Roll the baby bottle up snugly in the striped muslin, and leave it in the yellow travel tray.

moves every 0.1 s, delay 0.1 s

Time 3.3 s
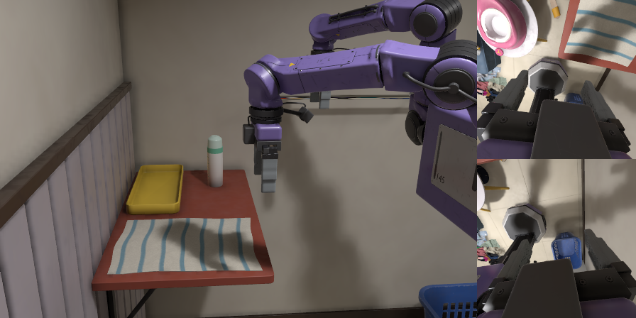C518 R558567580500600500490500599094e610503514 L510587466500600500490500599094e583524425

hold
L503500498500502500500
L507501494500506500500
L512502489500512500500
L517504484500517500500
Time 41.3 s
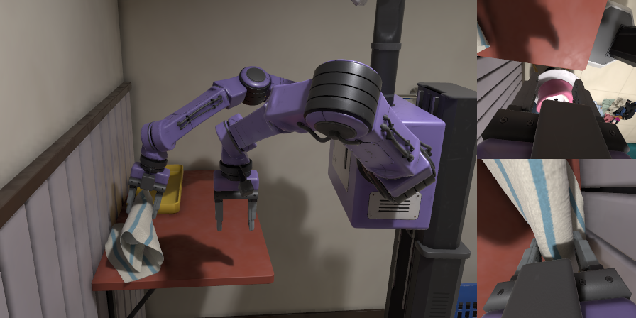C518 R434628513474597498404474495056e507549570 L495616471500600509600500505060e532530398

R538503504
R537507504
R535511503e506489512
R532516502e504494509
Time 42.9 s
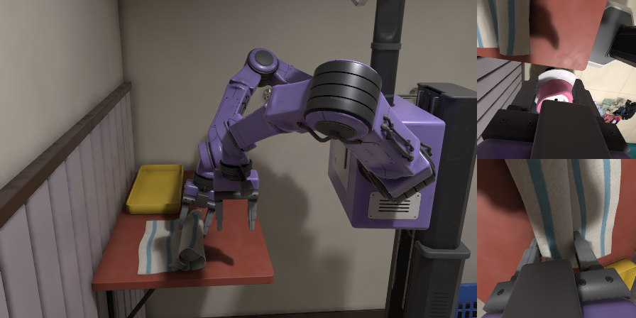C518 R466641515474597498404474495076e512539577 L495616471500600509600500505045e532530398

L483501506
R500502500 L472502509
R500499500 L464504512
R502489500500500498500 L461506515
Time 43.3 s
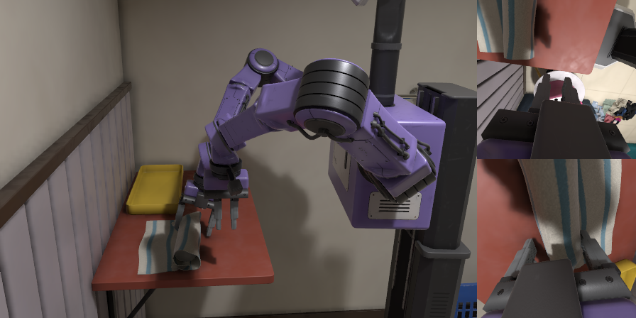C518 R466642515474597498404474495078e512539576 L486617474500600508600500505023e526530403

R505476500500500497500 L461508517e475510524
R506467500499499494500 L462511519e474513524
R505465499498499491500e506495516 L463513519
R498476498497500489500e499507512 L466514520
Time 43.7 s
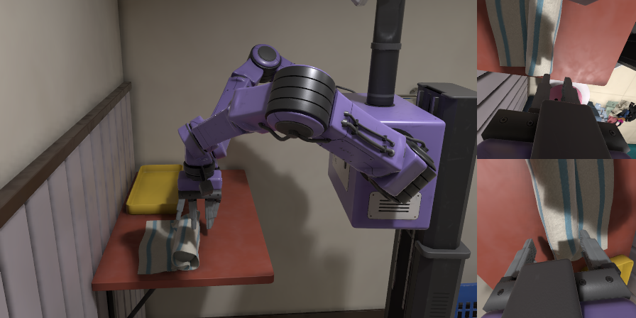C518 R467631515480598497402480494078e515536580 L472621481500600508600499505023e517534413

R491490496497500487460e493516504 L469514519
R484500495497500488460 L475515518
R480503494497499490460 L480516515
R480504494498500493485 L485516513
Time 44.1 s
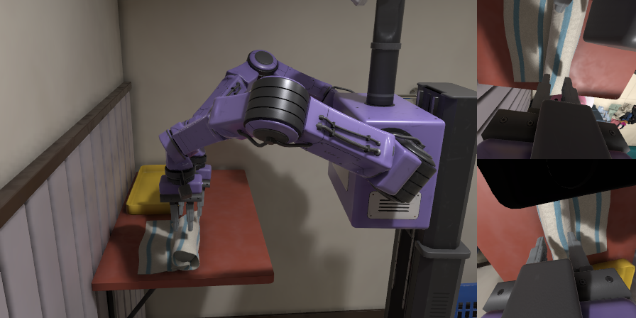C518 R463629514495600493400495495026e511542580 L462626487500600508600499505023e510539422

R482504495498500495500 L489514511
R488503497499500497500 L494509507
R494501499
hold
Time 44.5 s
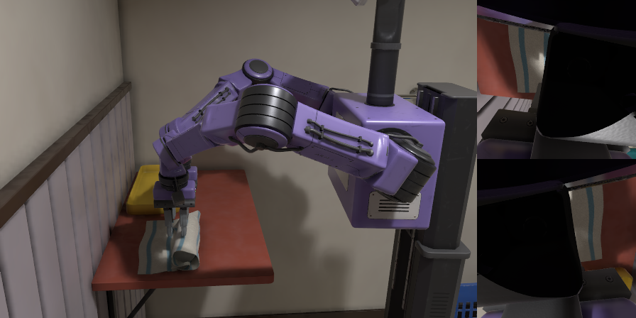C518 R458630513501600492400500495023e509547577 L459630490500600508600500505023e508542425

hold
hold
R492501500500500500506 L491501499500499500506
R485503500 L484503499
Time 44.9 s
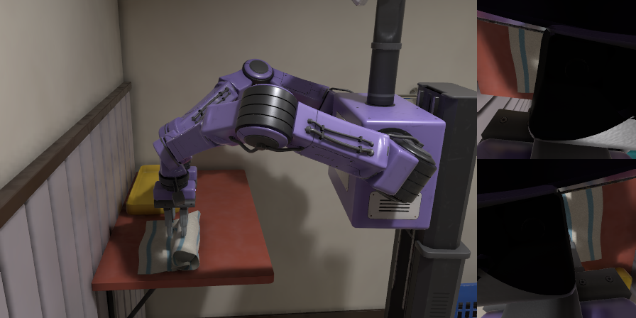C518 R457630512500600492400500495029e509547576 L458630490500600509600500505025e507542426

R486508499 L485508499
R494512500 L494512500
R508508500 L508508500
R519500501 L520501501
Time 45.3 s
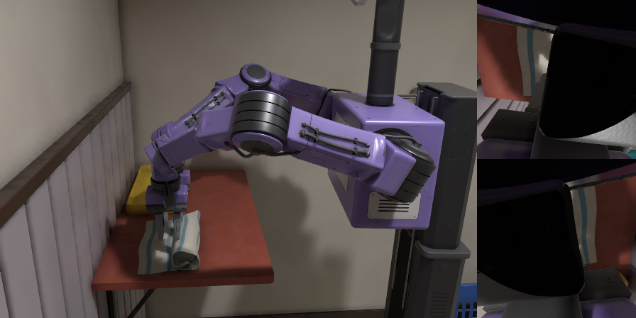C518 R454633512501600492400500494029e508549575 L455633490500600509600500506029e506545427

R527497502e506490515 L528498501
R529499502e507489515 L530500502
R528501502e507489514 L528502501e507492490
R527503502 L528504501
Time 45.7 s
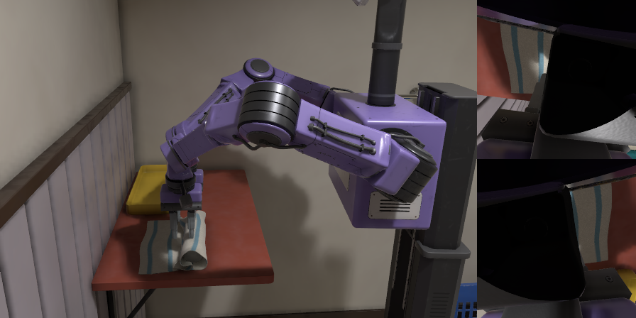C518 R464632513500600492400500494029e510545580 L465632490499600508600500506029e509540424

R527504501 L528505501
R527507502 L528507502
R527505502 L526504502
R526502502 L526500502
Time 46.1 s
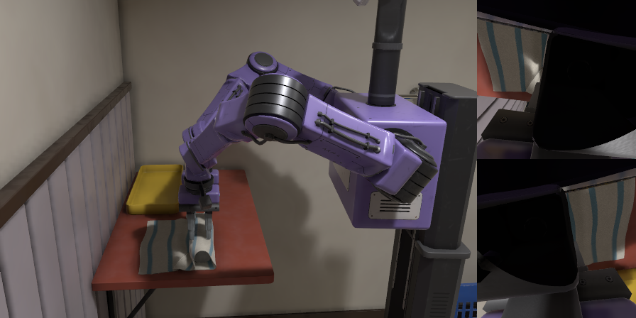C518 R474633513500600492400500495029e513541582 L475633491499600508600500506029e511537423

R527499502e507491509 L527498501
R529498501 L529498501e507491495
R529500501 L529500501e506493495
R528502502 L528502502
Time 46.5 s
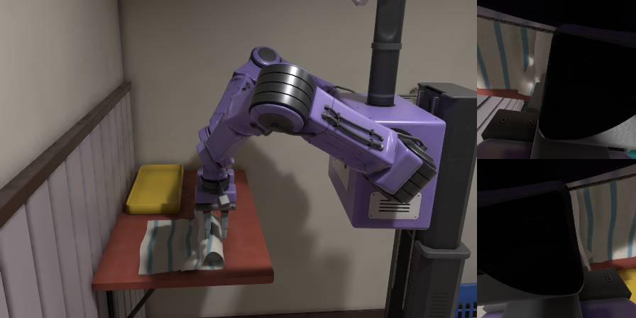C518 R485632514500600492400499495029e515537585 L485632492499600508600501506029e514533421

R527504502 L528504501
R526505501 L526506501
R518505501 L519506501
hold
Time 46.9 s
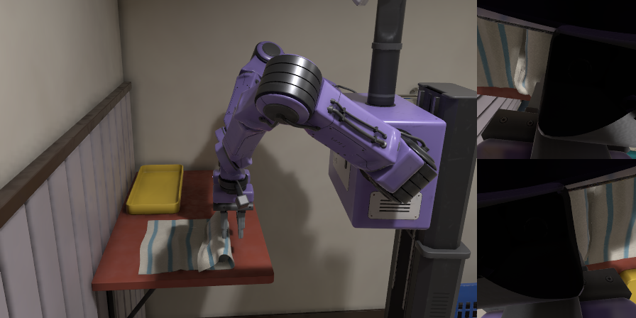C518 R494633514500600492400499495029e517534586 L495633492499600508600501506029e516530422

L501503500
hold
hold
hold
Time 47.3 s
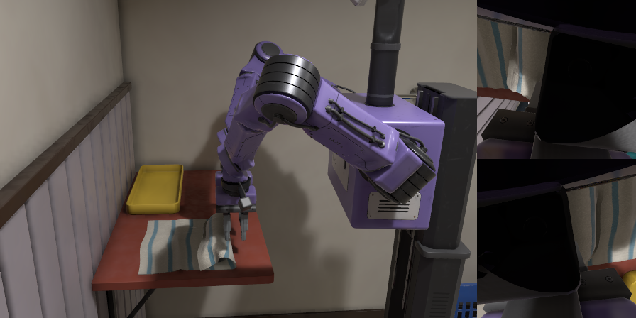C518 R494634514500600492400500494029e517534586 L495634492500600508600500506029e515530422

hold
hold
hold
hold
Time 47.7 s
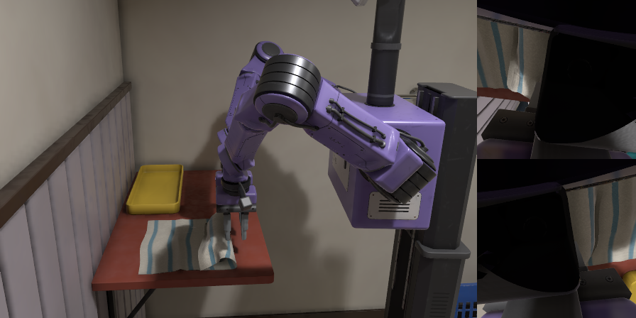C518 R494634514501600492400500495029e517534586 L495634492500600508600500506029e515530422

hold
R501501500 L501501500
R499502500 L499501499
R491500500 L491499499
R482498499499500500500 L482497499501500500500
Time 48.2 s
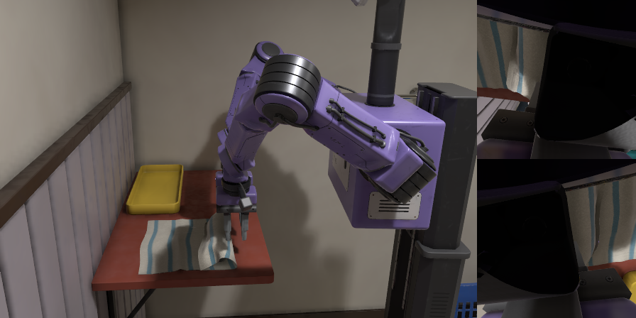C518 R493634515500600492400500495029e517535586 L494634492500600508600500506029e515531422

R475497499 L475497499
R472499499e493511498 L472499498e494511497
R472501499e492512496 L472501498e493512499
R472503499e492513495 L472503498e492512501
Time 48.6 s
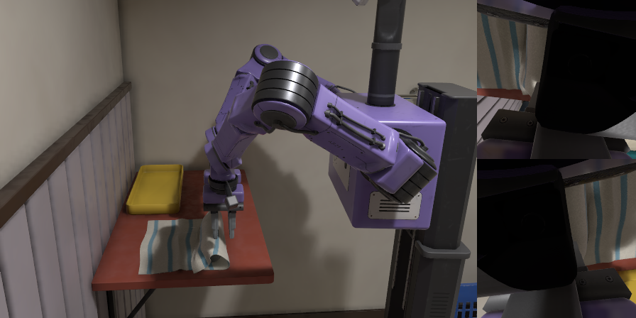C518 R484632514500600491400500495029e515538586 L485632491499600509600500506029e514534421

R473506499e492512493 L473506498e492512503
R473508499e491513493 L473508498e491513504
R474506499e492512493 L474506499e492512504
R475504499e493511493 L475504498e493511503
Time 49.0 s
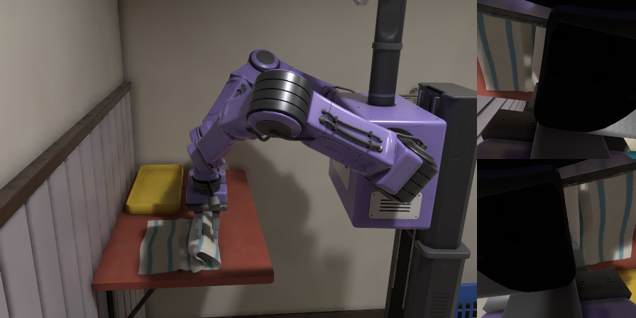C518 R474633513500600491400499495029e512541583 L475633491499600509600501506029e511537422

R475502499e494511493 L475502498e494510504
R475499499e494510492 L475499499500500500500e494509504
R475500498e494510491 L475499499
R475500498e494510490 L475500499
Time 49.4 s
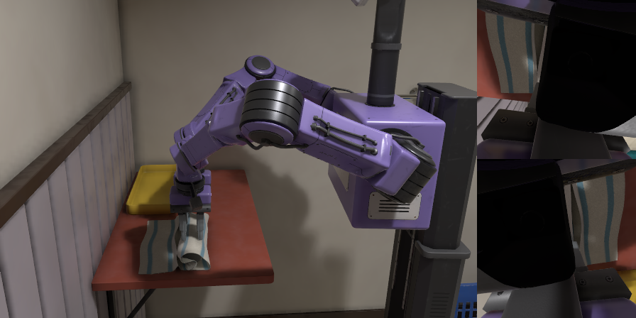C518 R465633513501600491400500494029e510545580 L466633490500600509600500506029e509541423

R474502499e494511490 L474502499
R476504499e494512490 L476503499
R483506499e495510493 L483506500
L491507500
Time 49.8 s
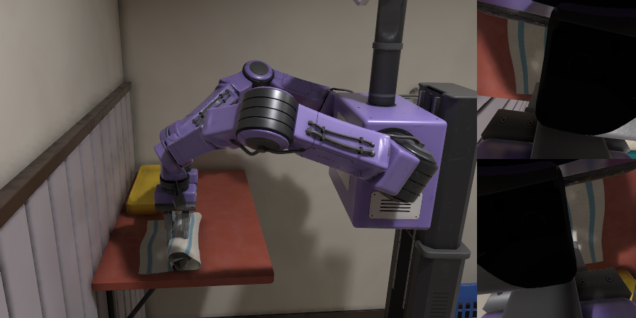C518 R457632513501600491400500495029e508549576 L458632490500600509600500506029e507544426

R497507500
hold
L499507500
R500507500 L500507500
R508506500 L509506501
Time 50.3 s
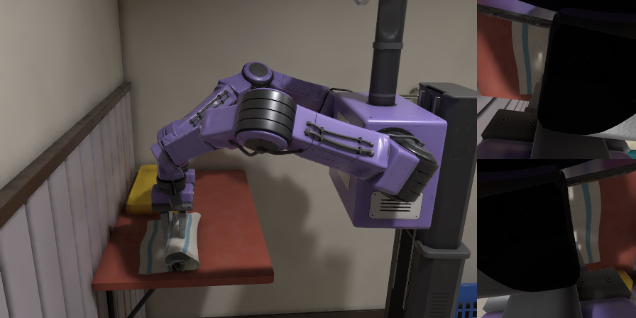C518 R456632513501600491400500495029e508549576 L458632490500600509600500506029e507544426

R518505501 L518505501
R524507501 L524507501
R525508501 L525508501
R523505501 L524505502
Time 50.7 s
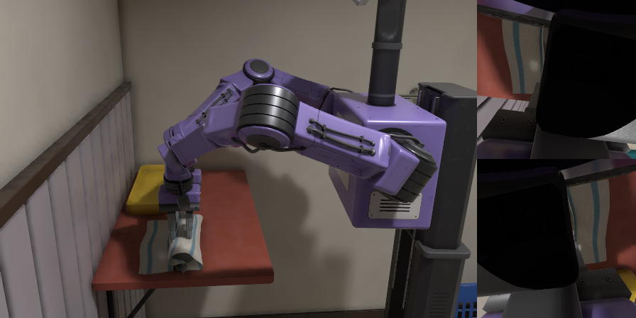C518 R463633513501600491400500495029e510546579 L464633490500600509600500506029e508541424

R522501501 L522500502
R523499501e506492509 L524499501e506493493
R525500502e506493509 L524499501
R525501501e506493508 L525501501
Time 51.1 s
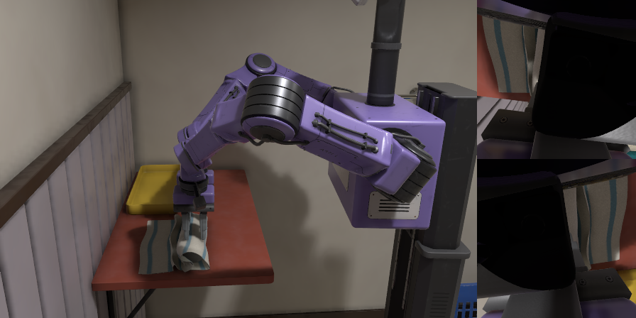C518 R471632513500600491400499495029e512542583 L472632491499600509600501506029e511538422

R524502501e505493507 L524502501
R524504501 L524503500
R523504501 L522504500
R516504501 L515504500
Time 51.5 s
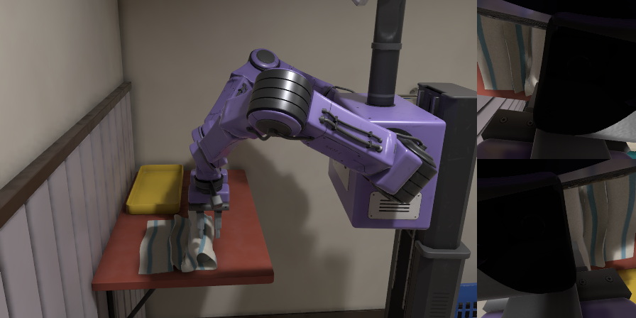C518 R480632514500600491400499495029e514539585 L481632491499600509600501506029e513534421

hold
L502503500
hold
hold
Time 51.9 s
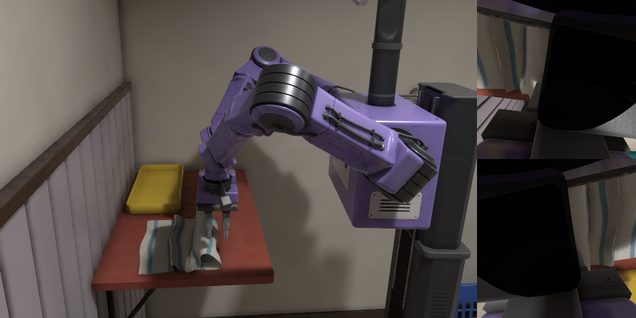C518 R483633514500600491400499495029e515538585 L484632491499600509600501505029e513534421

hold
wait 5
R493493500501500500500
R484484499
R467483498502500500500 L500503499
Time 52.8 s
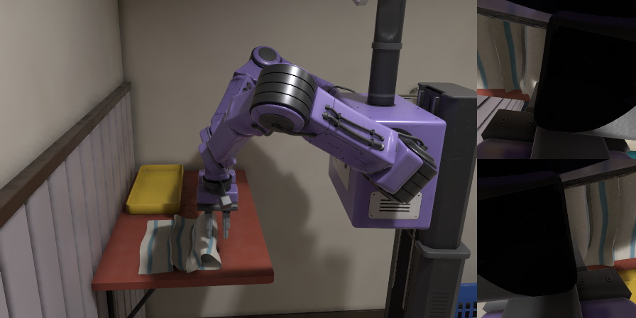C518 R481631514500600492400499495029e515537585 L484632491499600509600501505029e513534421

R454490497503500500500e489512482
R446498496504500500500e484520475
R443503495504500500500e483525471
R445510493
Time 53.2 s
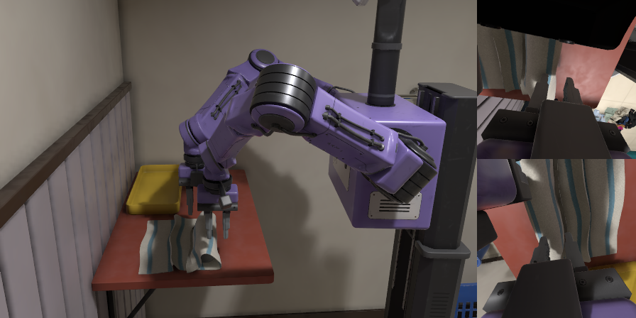C518 R465628513500600495400500495029e510543576 L484632491499600509600501505029e513534421

R448518491502500501500
R457527490502500501500
R466531491503500501500
R478530494
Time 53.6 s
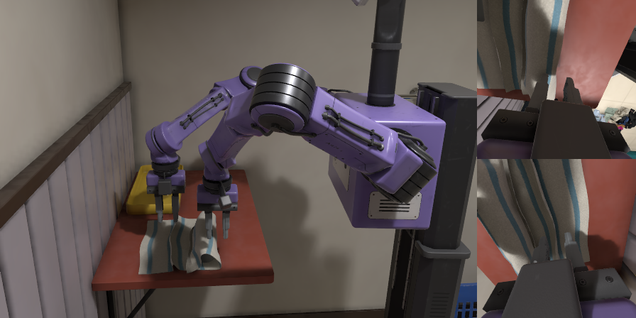C518 R447635510501600498400501495029e505556563 L484632491499600509600501505029e513534421

R488526496
R495522498
R498519498
R499513499
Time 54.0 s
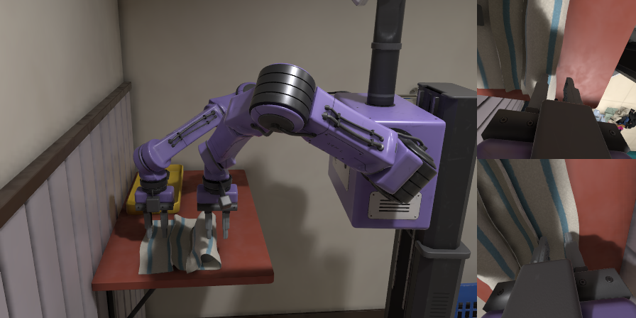C518 R443644508500600500400500495029e505563558 L484632491499600509600501505029e513534421

R499507499
R496502500
R492501500
R487501500
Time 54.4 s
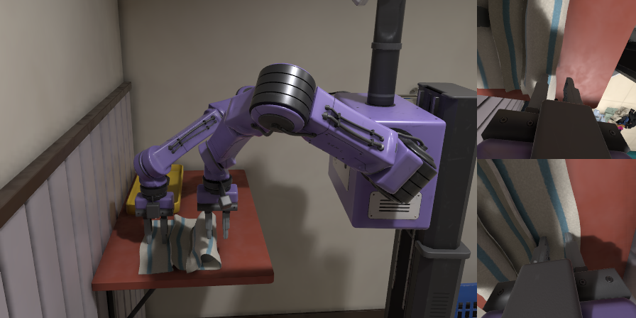C518 R442646508500600500400500495029e505565557 L484632491499600509600501505029e513534421

R484501499
R484501499
R487501499
R492501499
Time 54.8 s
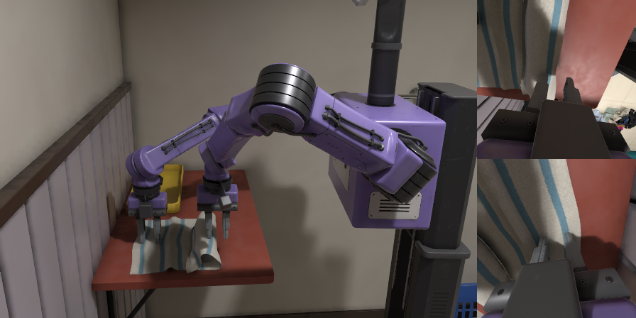C518 R437646508500600500400500495029e505570551 L484632491499600509600501505029e513534421

R496499500
R500487501
R504473502
R515463504498500500500e499462534
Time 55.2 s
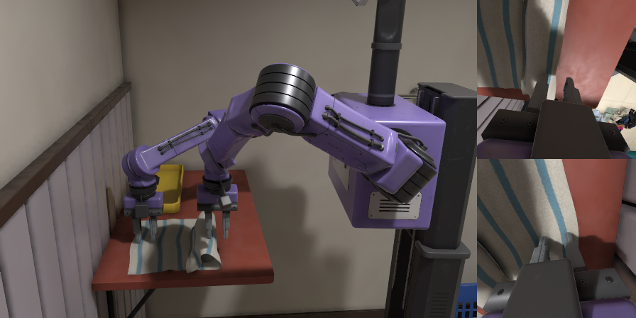C518 R436643508500600500400500494029e505567552 L484632491499600509600501505029e513534421

R529461506495501500500
R542466507494500499500
R551475508494500499500
R557486506495500499500e514466545
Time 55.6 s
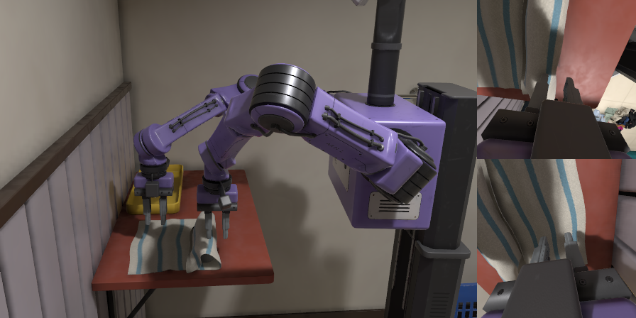C518 R447630510499600495400499495029e507550570 L484632491499600509600501505029e513534421

R559495505e516472539
R560501505e515477530
R559504504e515479522
R554506503e513483516
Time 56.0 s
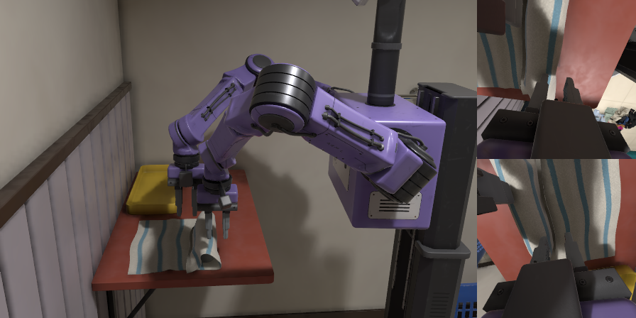C518 R468628512499600491400498495029e513540582 L484632491499600509600501505029e513534421

R545507502e510488511
R528505501
hold
hold
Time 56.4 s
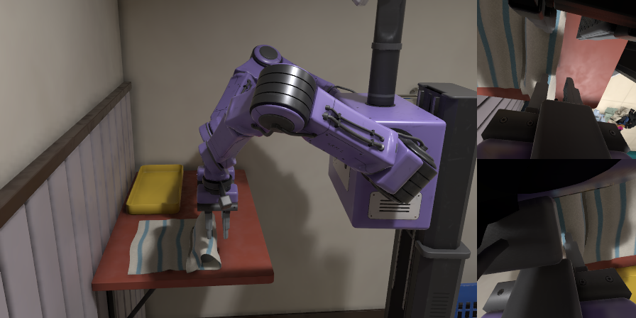C518 R483630513499600491400499495029e516537585 L484632491499600509600501505029e513534421

hold
R500501500500500499500
hold
R499502501
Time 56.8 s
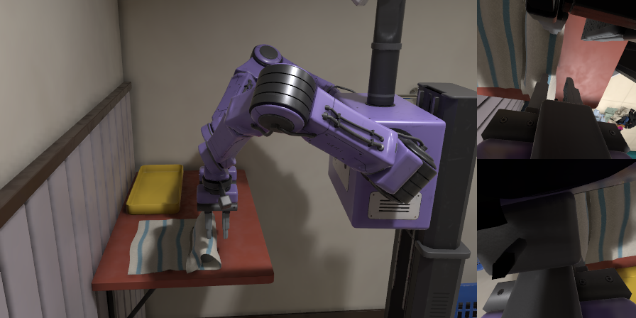C518 R483630513500600491400500495029e516537585 L484632491499600509600501505029e513534421

R498506501
R498509502500499499500
R498509502
R493505502 L496502500
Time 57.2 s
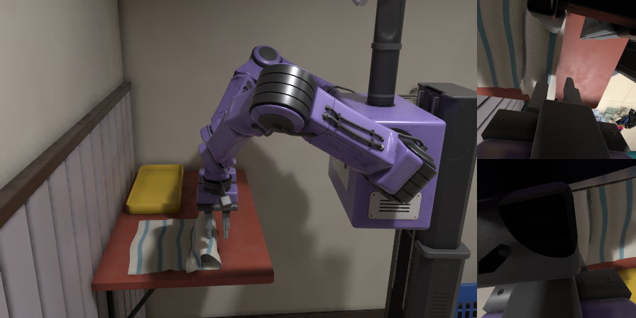C518 R483632514501600491400500494029e515538585 L484632491499600509600501505029e513534421

R486502500 L488501499
R480501500 L481501499
R476502499 L477502498
R476503499 L477502499
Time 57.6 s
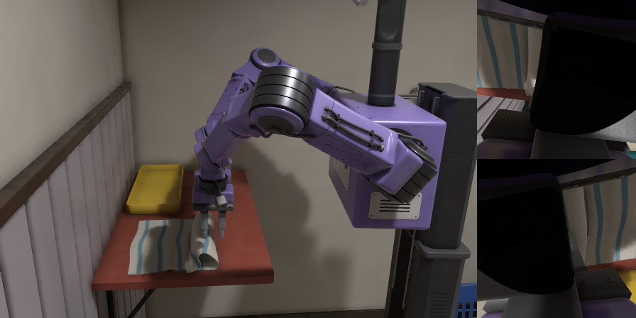C518 R478632514501600491400500494029e513540584 L479632491499600509600501506029e512536422

R476504499 L477503499
R477505499 L478504499
R477507499 L478506499e492513503
R478507500e493514493 L477505499e492513503
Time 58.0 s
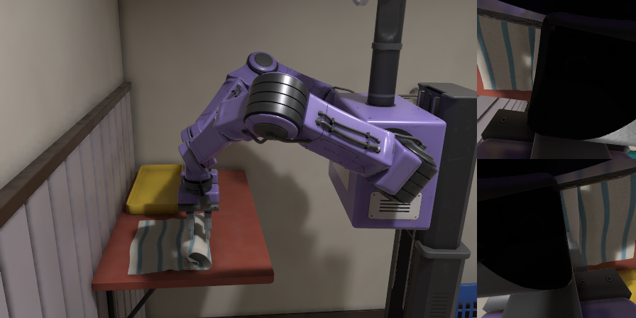C518 R469632513501600491400500494029e511543581 L471633490499600509600500506029e510539423

R477504500e493513493 L476502499e494511503
R477502500e494513492 L475499499500500500497e495509505
R474500499e494511490 L474498499500500500490e495509506
R474500498e494512489 L474499499500500500505
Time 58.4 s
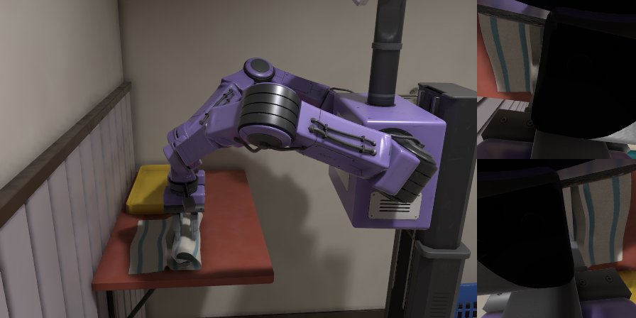C518 R461633513501600491400501494029e509548578 L462632490500600509600500506020e508543425

R473502498 L474502499500500500510
R473504498 L474504499
R473506498 L474506499
R479507498 L478507499
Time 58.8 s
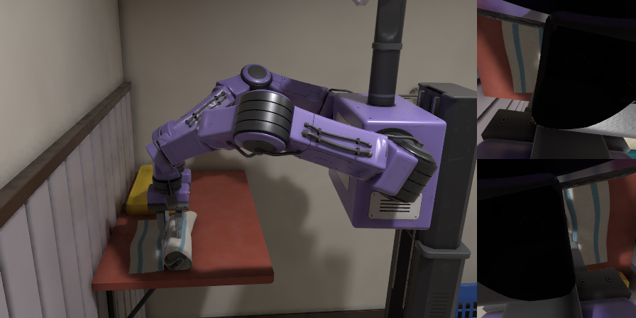C518 R452632512502600491400501494029e507552572 L453632490500600509600499506029e505546428

R488506499
R495506500
hold
hold
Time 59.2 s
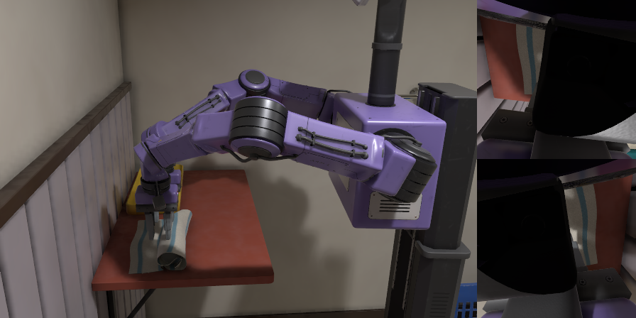C518 R447632512502600491400501494029e506554570 L449632489500600509600499506029e504548430

R499499500
R501493500
R512489501
R526489502
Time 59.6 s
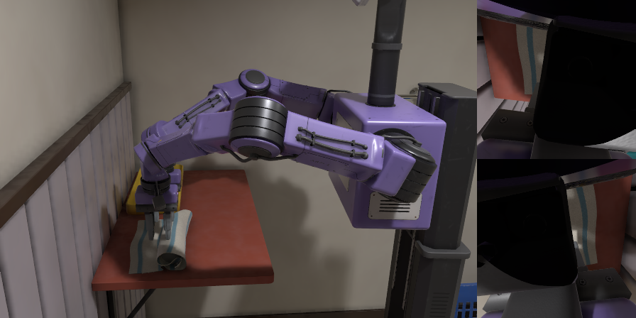C518 R448631512501600491400501494029e507552572 L448632489500600509600499506029e505548430

R537496502e509481523
R539503502e508486521 L501504501
R530510501 L500499501
R518513501 L502493501
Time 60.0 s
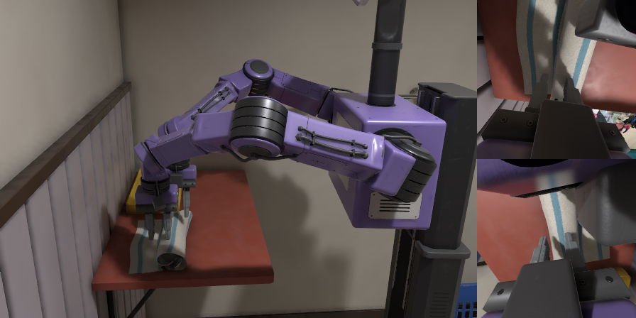C518 R461630513501600491400500494029e510546579 L449632489500600509600499505029e505548430

R508511500 L512490501
L525490501e509485486
R502501500 L536496502e510485484
L538502502
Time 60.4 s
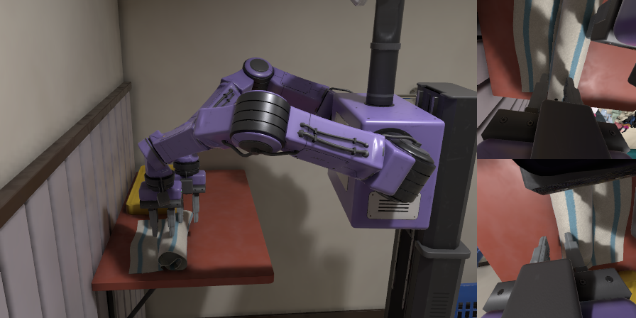C518 R464633513501600491400500494029e510546580 L454629490500600509600500506029e507543426

R499502500 L529510502
R495502500 L517514501
R488501500 L500510500
R481500499 L486503499
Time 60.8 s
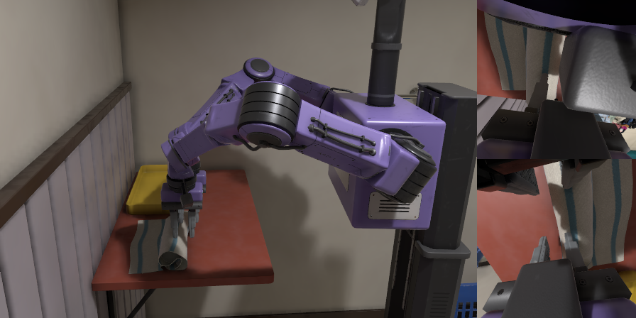C518 R463633513501600491400501494029e509547579 L464632490499600509600500506029e508541424

R476500499 L477502498
R473501499 L473502498
R473503499 L473503499
R474505500 L474504499
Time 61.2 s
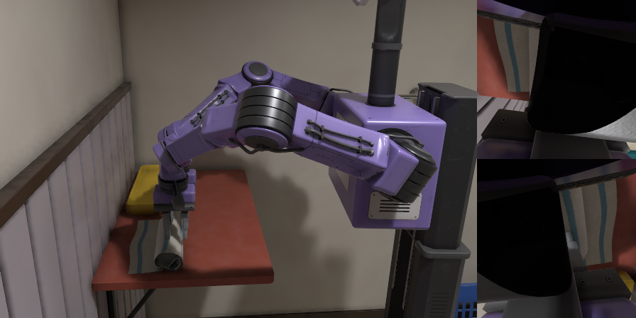C518 R455632512501600491400500494029e508550574 L456632490499600509600500506029e506544427

R475507499 L474506500
R475508500 L475507499e493517508
R476507499500500501500 L475504499500500501500
R477504499 L475501498500500502497
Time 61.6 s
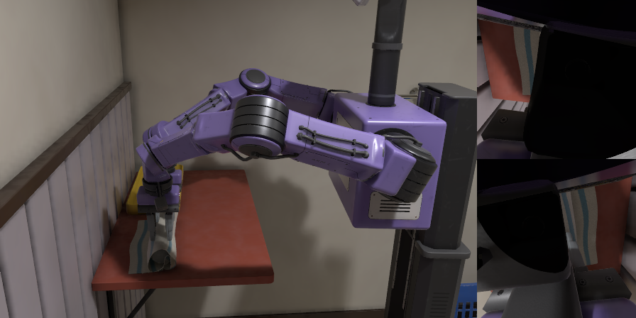C518 R446633512501600491400500494029e506555569 L447633489500600509600500506030e504550431

R477501499500500502500 L475499499500500503509
R476500499500500503500 L476500499500500503500
R475500499500500503500 L476501499500500503500
R475502499500500503500 L475502499500500504500
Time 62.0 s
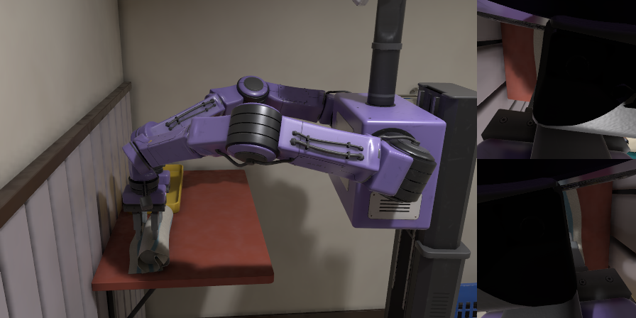C518 R438632511498600491400498494029e505559562 L439632489497600508600503506029e502552435

R475504499500500503500 L475503499
R476505499500500504500 L477503499500500503500
R483505500 L484504500
hold
